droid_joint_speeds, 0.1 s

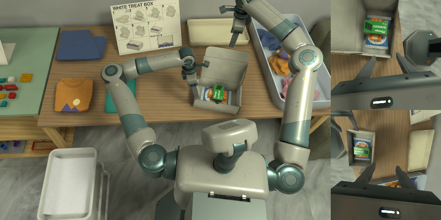R joints 122 9 -105 57 112 -92 -40, 746 -66 1106, 20 -2 -98, 98 -8 20, 76. L joints 93 36 -84 109 99 -81 -7, 567 83 884, 0 -28 -96, -99 -16 4, 76. Torso joints 559. Base. Camera -260 169 1981, 53 5 -85, 11 -99 1

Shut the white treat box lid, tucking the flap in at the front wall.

[0.00, 0.00, 0.00, 0.00, 0.00, 0.00, 0.00, 0.41, -0.14, -0.02, 0.03, -0.27, -0.06, 0.02, -0.80, 0.41, 0.000, 0.000, 0.000, 0.00]
